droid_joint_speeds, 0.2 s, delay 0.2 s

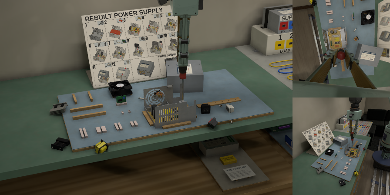R joints -34 41 77 1 61 -16, 783 503 214, 1 2 -100, 76 -65 0, 30. Torso joints 67. Base. Camera -223 1558 816, 67 -59 -46, -67 -74 -3

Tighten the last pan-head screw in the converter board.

[0.01, 0.01, 0.00, 0.00, -0.01, -0.05, 0.88, 0.000, 0.000, 0.000, 0.00]
